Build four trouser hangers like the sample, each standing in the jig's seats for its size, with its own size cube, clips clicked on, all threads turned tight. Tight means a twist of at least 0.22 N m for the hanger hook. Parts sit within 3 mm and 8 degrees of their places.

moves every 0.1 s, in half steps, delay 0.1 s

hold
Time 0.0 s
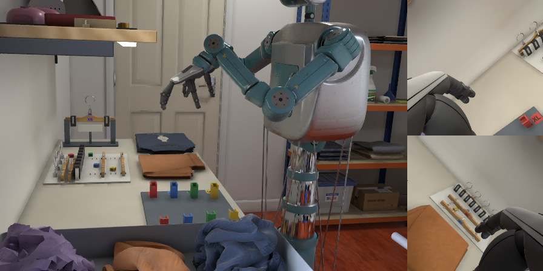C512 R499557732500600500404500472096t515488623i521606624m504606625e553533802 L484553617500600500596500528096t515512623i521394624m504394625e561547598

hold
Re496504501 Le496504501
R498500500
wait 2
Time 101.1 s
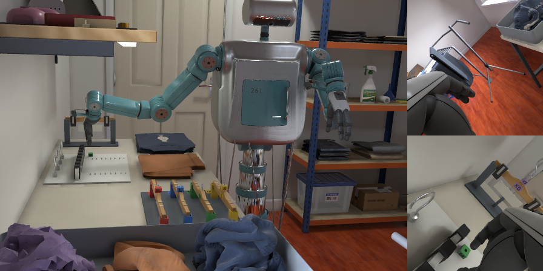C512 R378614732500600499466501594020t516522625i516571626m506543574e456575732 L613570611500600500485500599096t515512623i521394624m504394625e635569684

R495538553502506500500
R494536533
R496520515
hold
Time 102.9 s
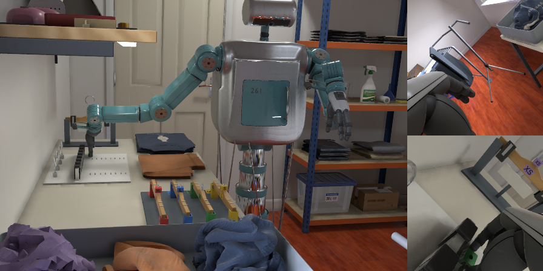C512 R377630744500600500473500596013t515527625i515567626m507543574e456574733 L613570611500600500485500599096t515512623i521394624m504394625e635569684

Ri500494500
Rt500504500i501494500
Rt500502499i500496499
Rt501507498i501493498m500500498
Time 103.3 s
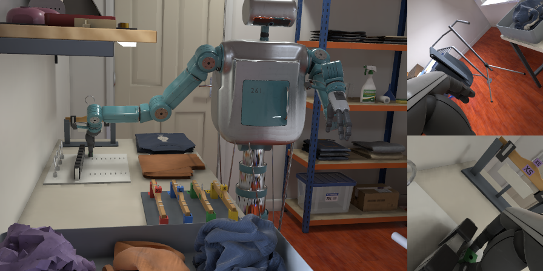C512 R377630744500600500473500596008t515530625i515563626m507544574e456574733 L613570611500600500485500599096t515512623i521394624m504394625e635569684

Rm500500497
R500494500t501509498i501492498
R500468498m500500497
R500436498m500500497
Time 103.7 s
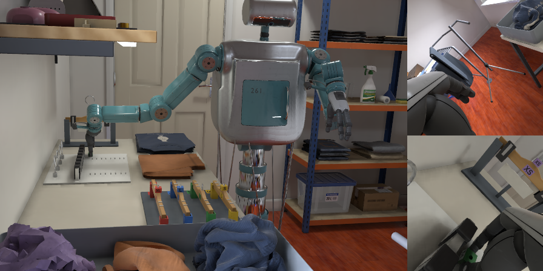C512 R377630744500600500473500596007t515531624i515561626m507544571e456574733 L613570611500600500485500599096t515512623i521394624m504394625e635569684

R499406494m500500497
R498392486
R498388472m500500497
R503396461500498500500
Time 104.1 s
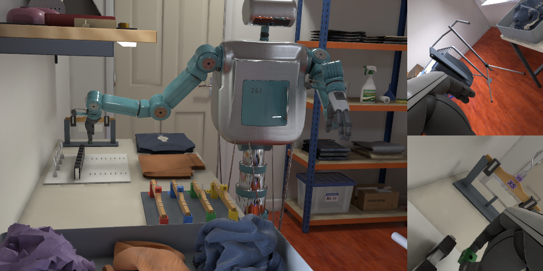C512 R377612742499600500473500596006t515531625i515561626m507544568e455573735 L613570611500600500485500599096t515512623i521394624m504394625e635569684

R506424455500488500500
R509454457500476500500m500501498e497494506
R507476461502466498500
R507488463500462498500
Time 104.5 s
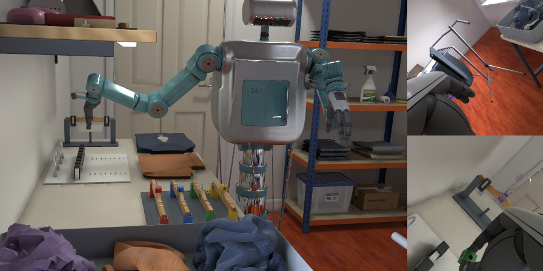C512 R378596734499600500465500594007t515531625i515561626m507544566e453571735 L613570611500600500485500599096t515512623i521394624m504394625e635569684

R510496448500460500500
R512500434500460500500
R516504421500460500500
R519504415500460500500
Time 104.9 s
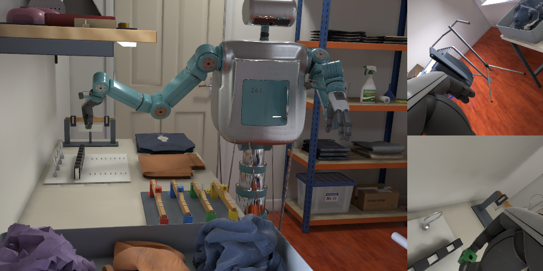C512 R380594723499600500440499580007t515531625i515561626m507545565e455573736 L613570611500600500485500599096t515512623i521394624m504394625e635569684

R523504410498460500500e507508491
R525504408498460500500e503506490
R531504407500460500500e502506486
R534504403500460500500e502506482
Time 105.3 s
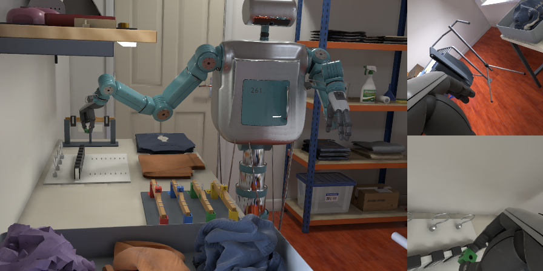C512 R385595705499600500420499559007t515531625i515561626m507545565e457574734 L613570611500600500485500599096t515512623i521394624m504394625e635569684

R538502402500462498500
R542504402498462498500
R548504399498460500500
R552504399498460500500
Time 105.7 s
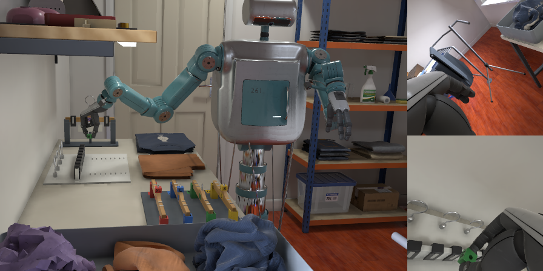C512 R392596685499600501406499535007t515531625i515561626m507545565e457576730 L613570611500600500485500599096t515512623i521394624m504394625e635569684

R556502400500460500500e497500474
R560504402500460500500e494498472
R564504403500460500500e498500470
R569504407500462498500e502502466
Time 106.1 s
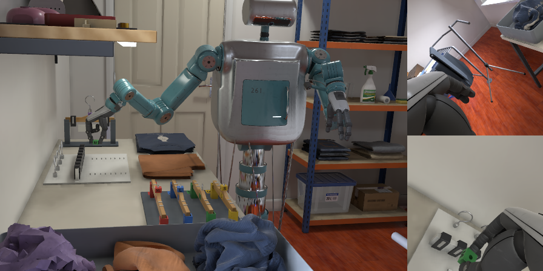C512 R402597666499600501400499510007t515531625i515561626m507545565e457576724 L613570611500600500485500599096t515512623i521394624m504394625e635569684

R571502408498462498500e501500464
R573502410498462498500
R578504414500462500500
R580504417500462500500
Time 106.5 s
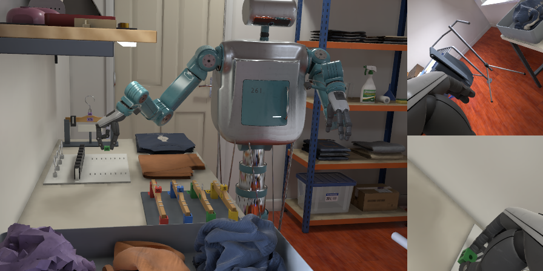C512 R416597646499600500402499482007t515531625i515561626m507545565e457576716 L613570611500600500485500599096t515512623i521394624m504394625e635569684

R583504421498460498500
R583502425498460498500
R586504429500460500500
R586504431500460500500
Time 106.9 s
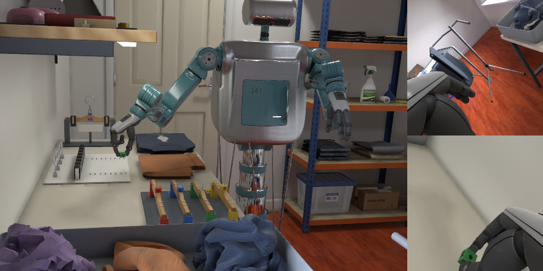C512 R436598627499600500412499452007t515531625i515561626m507545565e459577708 L613570611500600500485500599096t515512623i521394624m504394625e635569684

R585504437500460498500e510496465
R583504441500460498500
R582504445500460498500
R580504450500460498500
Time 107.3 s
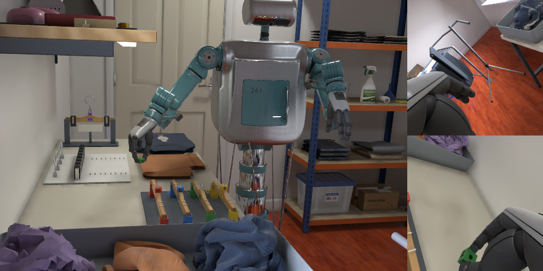C512 R453599613499600500430499429007t515531625i515561626m507545565e462576699 L613570611500600500485500599096t515512623i521394624m504394625e635569684

R579504454500460500500
R577502456498460500500
R576504460498460498500
R574504462500460498500
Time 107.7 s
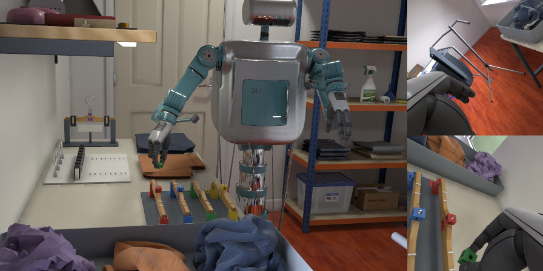C512 R470600603498600500453499412007t515531625i515561626m507545565e465576692 L613570611500600500485500599096t515512623i521394624m504394625e635569684

R572504465500460500500
R570502467500460500500
R565504472500460498500
R557502475500460498500
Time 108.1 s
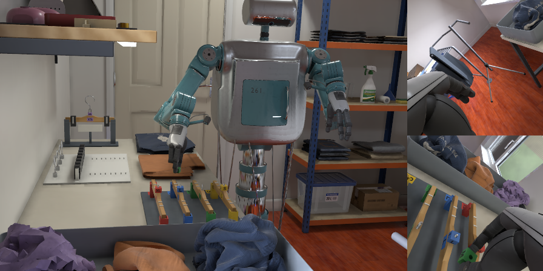C512 R485601596498600500480500402007t515531625i515561626m507545565e469575686 L613570611500600500485500599096t515512623i521394624m504394625e635569684

R544502484500460500500
R535502492500462500500
R534504496500468500500
R537508493500474498500
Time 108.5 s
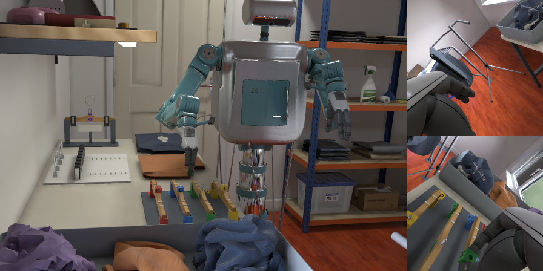C512 R495601592499600500509500400007t515531625i515561626m507545565e470573682 L613570611500600500485500599096t515512623i521394624m504394625e635569684

R540518485500484498500
R539526477
R526522483
hold
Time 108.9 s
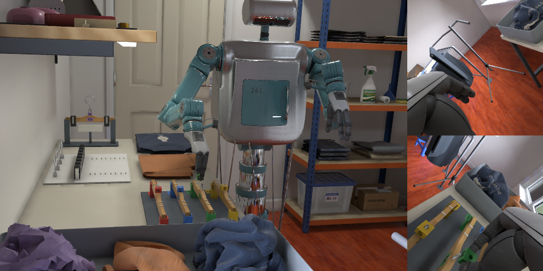C512 R503605589499600500522500402007t515531625i515561626m507545565e474573679 L613570611500600500485500599096t515512623i521394624m504394625e635569684

hold
hold
hold
hold
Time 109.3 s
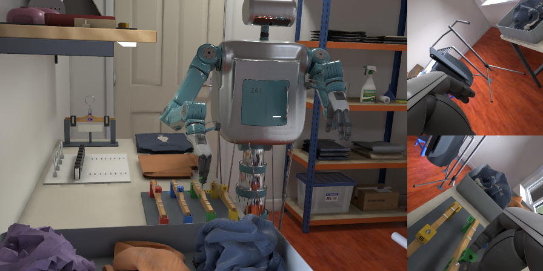C512 R504606588499600500521500402007t515531625i515561626m507545565e475573678 L613570611500600500485500599096t515512623i521394624m504394625e635569684

R500502498
R500504498498502502500
R500508498
R500510500
R500512500
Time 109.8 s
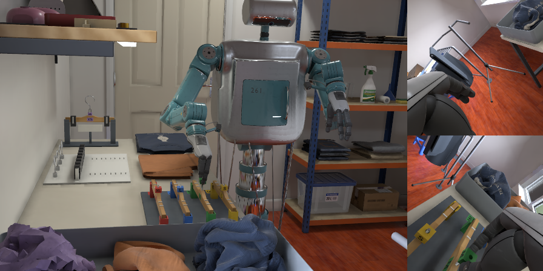C512 R504607587499600499520499402007t515531625i515561626m507545565e476573678 L613570611500600500485500599096t515512623i521394624m504394625e635569684

R500512500
R500512500
R500512500
R500512500
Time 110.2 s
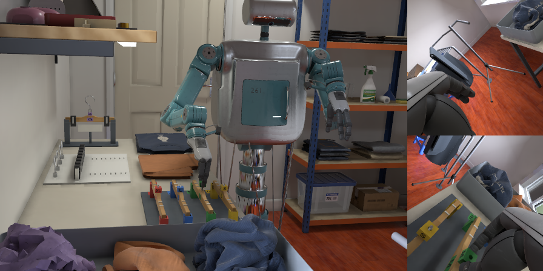C512 R504609587498600499520499402007t515531625i515561626m507545565e476574679 L613570611500600500485500599096t515512623i521394624m504394625e635569684

R500512500
R500510500
R500510500
hold
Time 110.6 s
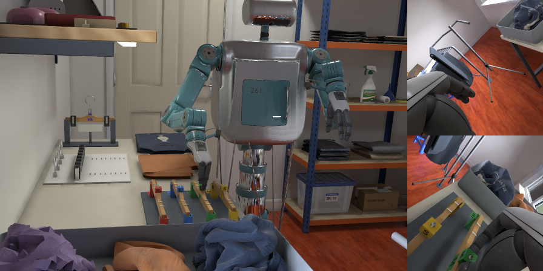C512 R504611587498600499520499402007t515531625i515561626m507545565e476574679 L613570611500600500485500599096t515512623i521394624m504394625e635569684

R500504500
hold
hold
hold
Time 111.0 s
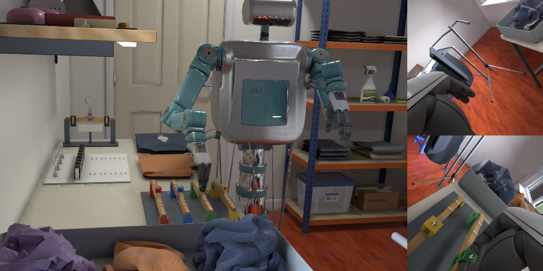C512 R504612587498600499520499402007t515531625i515561626m507545565e477574679 L613570611500600500485500599096t515512623i521394624m504394625e635569684

Rt501504499i501496499
Rt500499500i500499500
Ri500501500
Rt500498500i500502500
Rt500498500i500503500
Rt500497500i499503500
Rt500493500i499508500m500500502
Rt500494500m500501504
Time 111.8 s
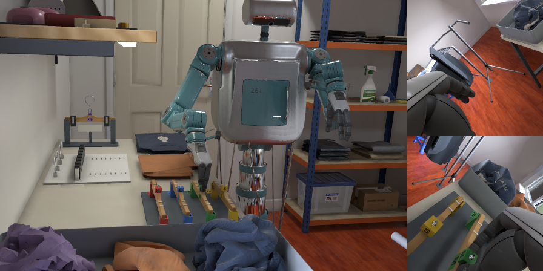C512 R504612587498600499520499402012t515528625i515565626m507545565e477574679 L613570611500600500485500599096t515512623i521394624m504394625e635569684

Ri500505499m500499506
Rm499500504
hold
Rm500500502
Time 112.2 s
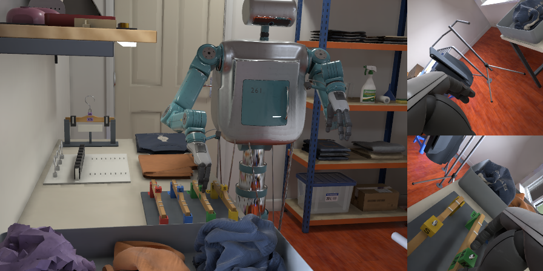C512 R504612587498600499520499402020t515522625i515571625m507544570e477574679 L613570611500600500485500599096t515512623i521394624m504394625e635569684

R500492500m500500502
R500478500
R500474500m500500502
hold
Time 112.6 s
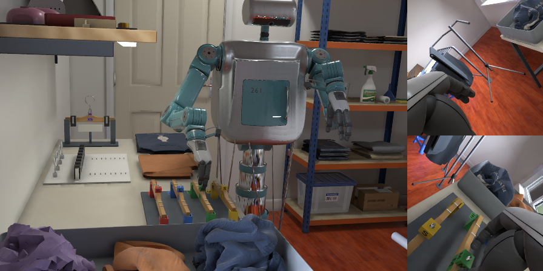C512 R504610587499600499520499402021t515522625i515572625m506545572e476574679 L613570611500600500485500599096t515512623i521394624m504394625e635569684

R500496500
Rm500499501
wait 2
Rt500497500i501505501m500500504
Rt500487501i502515502m499502520
Rt500475501i505526501m498523543
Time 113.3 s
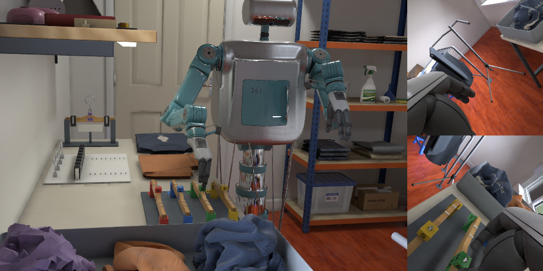C512 R504609588499600499520499402021t515521625i515572625m506543574e476574679 L613570611500600500485500599096t515512623i521394624m504394625e635569684

Rt500470498i505528498m499552545
Rt500478497i506520497m501555530
Ri505509498m502543510
Ri503503499m502521501
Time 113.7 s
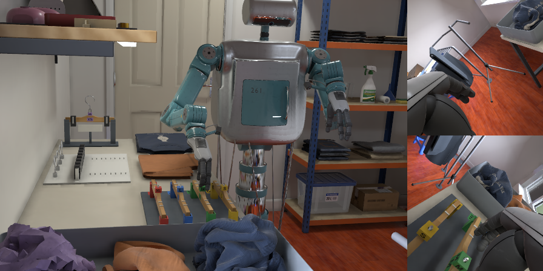C512 R504609588498600499520499402086t515493624i521603625m505586624e476574679 L613570611500600500485500599096t515512623i521394624m504394625e635569684

hold
Rm500503500
hold
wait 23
R487474508t500506501i500494501m500498500
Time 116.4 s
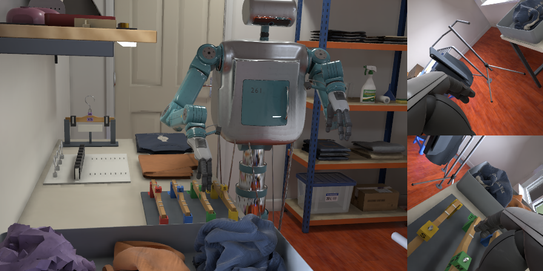C512 R504609588498600499520499402096t515488623i523606624m506606626e476574679 L613570611500600500485500599096t515512623i521394624m504394625e635569684

R470452514t500512501i500489501m500492500
R448456519500508498500t500515501i500485501m500488500
R434478522500518498500t500513500i500488500m500489500
R421494530500528500500t500512500i500488500m500489500
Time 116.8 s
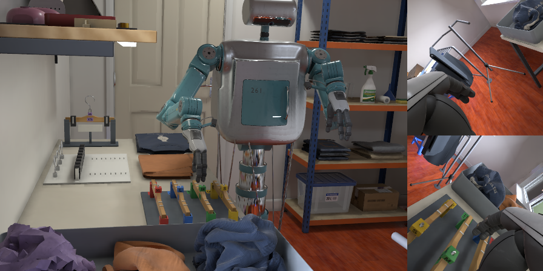C512 R498602590499600498518499402083t515499624i523595625m506599626e471572680 L613570611500600500485500599096t515512623i521394624m504394625e635569684

R412500537500532500500t500513500i500488500m500488500
R403504545500530500500t500515500i500488500m500488500
R397508547502528500500t500512500i500488500m500488500
R398508551502526500500t500504500i500495500m500488500
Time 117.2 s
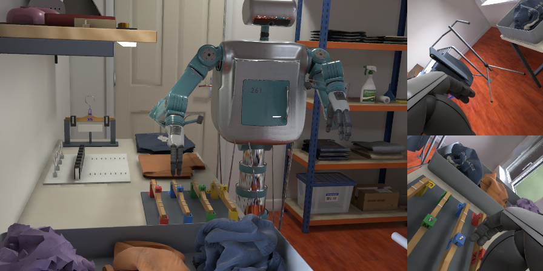C512 R481601598499600498498498400053t515514624i523580625m506585626e463573690 L613570611500600500485500599096t515512623i521394624m504394625e635569684

R398506553500524500500t500502500i500495500m500493500
R400506557500522500500t500502500m500494500
R401506559500522500500t500501500m500499500
R403506563500522500500t501506499i500496499m500497499
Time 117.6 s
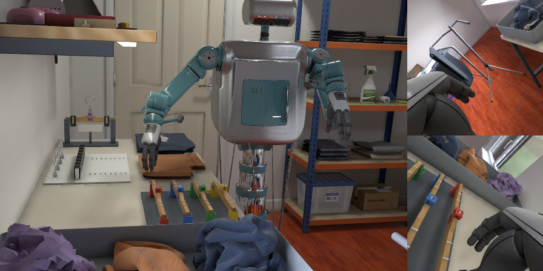C512 R459603609500600499480499402038t515520624i523572625m506574626e454571703 L613570611500600500485500599096t515512623i521394624m504394625e635569684

R406506566500522502500t500501500i500499500m500499500
R408506570502520502500t500504499i500498499m500497499
R411506574502520500500t500499500i500501500m500499500
R415506577500520500500
